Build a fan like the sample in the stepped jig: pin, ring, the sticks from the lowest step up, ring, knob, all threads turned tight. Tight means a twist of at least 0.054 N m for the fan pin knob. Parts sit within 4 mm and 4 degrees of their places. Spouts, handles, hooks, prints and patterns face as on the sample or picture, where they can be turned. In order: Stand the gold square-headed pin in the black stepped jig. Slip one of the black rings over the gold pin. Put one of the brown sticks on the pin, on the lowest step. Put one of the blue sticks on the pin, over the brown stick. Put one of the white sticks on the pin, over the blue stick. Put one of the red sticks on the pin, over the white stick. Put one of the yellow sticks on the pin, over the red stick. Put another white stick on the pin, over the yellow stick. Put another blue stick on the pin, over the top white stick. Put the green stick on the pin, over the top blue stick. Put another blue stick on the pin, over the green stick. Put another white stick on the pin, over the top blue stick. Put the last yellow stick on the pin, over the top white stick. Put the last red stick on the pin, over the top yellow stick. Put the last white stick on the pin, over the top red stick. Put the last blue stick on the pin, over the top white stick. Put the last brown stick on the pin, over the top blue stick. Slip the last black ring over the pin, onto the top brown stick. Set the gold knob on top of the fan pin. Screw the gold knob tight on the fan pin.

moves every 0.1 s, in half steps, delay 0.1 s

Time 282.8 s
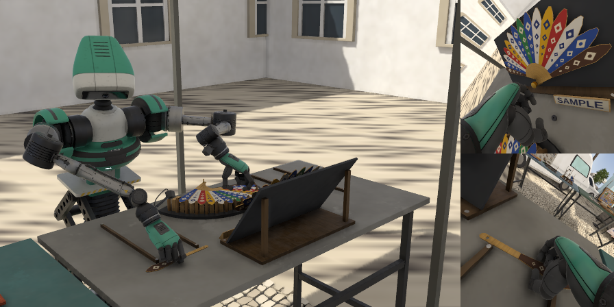C516 R454690608511599509568499427009t518529606i518562608m506544569r490541561l479540555e354608635 L502660678500600500401500517017t517476606i517430608m507457574r490459566l479461559e491619767

R502466499e494480502
R500460500e494476502
R500462500e494478502
R500468500
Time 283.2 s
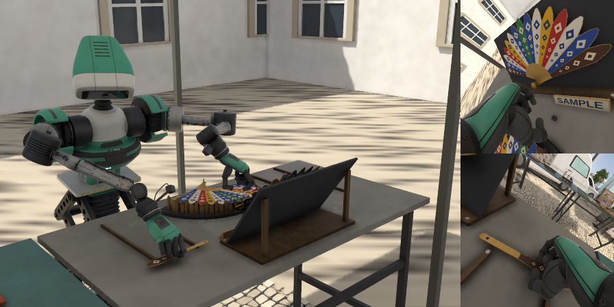C516 R454683608511599508568499427009t518529606i518562609m506544569r490541561l479540555e353604635 L502660678500600500401500517017t517476606i517430608m507457574r490459566l479461559e491619767

R500480500
R498490501
hold
hold
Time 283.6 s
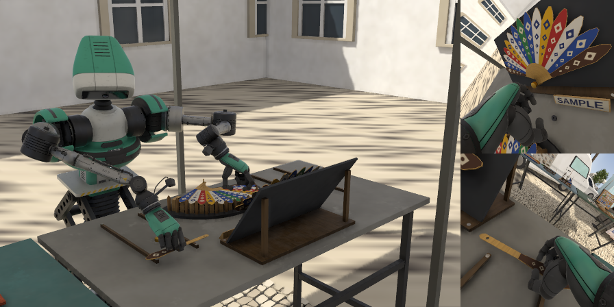C516 R454680608511599509568499427009t518529606i518562609m506544569r490541561l479540555e353603635 L502660678500600500401500517017t517476606i517430608m507457574r490459566l479461559e491619767

hold
hold
R501474502
R501448510
R502428545499496498500
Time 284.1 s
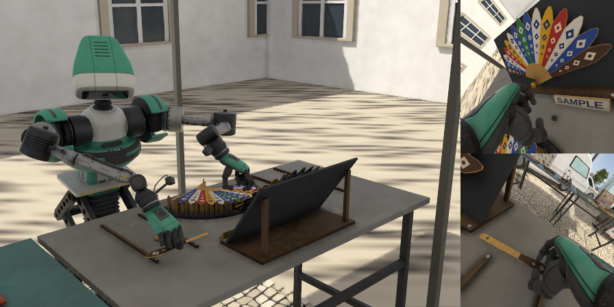C516 R454675609511599509568499427009t518529606i518562609m506544569r490541561l479540555e351601635 L502660678500600500401500517017t517476606i517430608m507457574r490459566l479461559e491619767

R500432583500492500500e485456506
R500456614500490500500e494458508
R500484631500490500500e503464512
R502500638501490502500
